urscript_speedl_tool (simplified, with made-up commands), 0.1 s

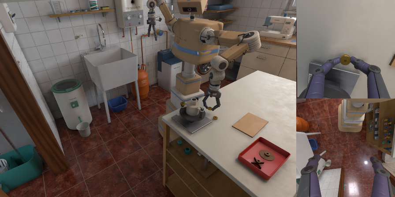R 20 315 1407, 0 100 0, 39 0 -92, 126, tips 0 -74 146, 0 74 147. L 376 656 862, 0 100 0, 79 0 -62, 21, tips 0 18 146, 0 -19 146. Base. Camera 702, -3 55 84, 100 5 0

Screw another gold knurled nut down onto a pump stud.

right: speedl(in_tool([0.000, 0.000, 0.000, 0.00, 0.00, 0.00]), a=5)
right: rq_move(0)
right: set_thumb([0.000, 0.000, 0.000])
right: set_index([0.000, 0.000, 0.000])
left: speedl(in_tool([-0.019, -0.030, -0.144, 0.00, 0.00, -1.43]), a=5)
left: rq_move(243)
left: set_thumb([0.000, 0.000, 0.000])
left: set_index([0.000, 0.000, 0.000])
set_base([0.000, 0.000, 0.00])
